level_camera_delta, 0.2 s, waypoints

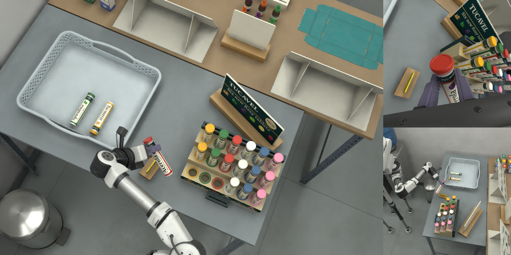R -28 1401 474, 64 63 44, 71 -71 0, 28. Base. Camera 2494, 7 93 37, 100 -7 0

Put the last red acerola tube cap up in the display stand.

R540504475513514505472 B500500500
